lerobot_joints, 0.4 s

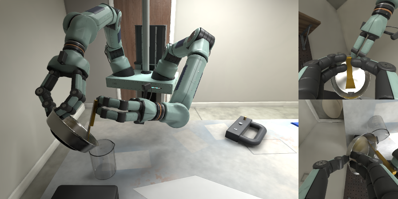R joints -40 65 -43 54 10 36 -104, 904 47 209, 70 12 -70, -24 97 -6, 0, tips 0 -10 176, 15 10 177, -15 12 178. L joints 20 62 13 75 81 82 -102, 862 145 223, 63 -70 34, -67 -71 -21, 9, tips 0 18 158, 15 -13 160, -15 -14 160. Torso joints 535. Camera 1185 387 411, -87 -26 -42, -28 96 0
{"right_j1.pos": -40.3, "right_j2.pos": 65.1, "right_j3.pos": -43.3, "right_j4.pos": 53.7, "right_j5.pos": 10.1, "right_j6.pos": 35.9, "right_j7.pos": -103.6, "right_grip.pos": 0, "right_thumb_x.pos": 0.0, "right_thumb_y.pos": -10.5, "right_thumb_z.pos": 175.8, "right_index_x.pos": 15.2, "right_index_y.pos": 9.7, "right_index_z.pos": 177.4, "right_middle_x.pos": -15.2, "right_middle_y.pos": 11.8, "right_middle_z.pos": 178.3, "left_j1.pos": 20.4, "left_j2.pos": 61.8, "left_j3.pos": 12.7, "left_j4.pos": 75.1, "left_j5.pos": 81.3, "left_j6.pos": 81.7, "left_j7.pos": -102.3, "left_grip.pos": 6, "left_thumb_x.pos": 0.0, "left_thumb_y.pos": 17.7, "left_thumb_z.pos": 158.3, "left_index_x.pos": 15.2, "left_index_y.pos": -13.3, "left_index_z.pos": 160.1, "left_middle_x.pos": -15.2, "left_middle_y.pos": -13.9, "left_middle_z.pos": 160.2, "t1.pos": 535.2}

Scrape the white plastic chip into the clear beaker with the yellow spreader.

{"right_j1.pos": -40.4, "right_j2.pos": 64.7, "right_j3.pos": -43.1, "right_j4.pos": 54.3, "right_j5.pos": 10.4, "right_j6.pos": 35.2, "right_j7.pos": -103.6, "right_grip.pos": 0, "right_thumb_x.pos": 0.0, "right_thumb_y.pos": 12.5, "right_thumb_z.pos": 163.9, "right_index_x.pos": 15.2, "right_index_y.pos": -11.3, "right_index_z.pos": 167.2, "right_middle_x.pos": -15.2, "right_middle_y.pos": -19.1, "right_middle_z.pos": 160.3, "left_j1.pos": 20.4, "left_j2.pos": 62.6, "left_j3.pos": 12.5, "left_j4.pos": 74.5, "left_j5.pos": 81.6, "left_j6.pos": 81.3, "left_j7.pos": -102.8, "left_grip.pos": 0, "left_thumb_x.pos": 0.0, "left_thumb_y.pos": 0.1, "left_thumb_z.pos": 145.6, "left_index_x.pos": 15.2, "left_index_y.pos": -0.3, "left_index_z.pos": 152.3, "left_middle_x.pos": -15.2, "left_middle_y.pos": -1.4, "left_middle_z.pos": 153.4, "t1.pos": 535.4}
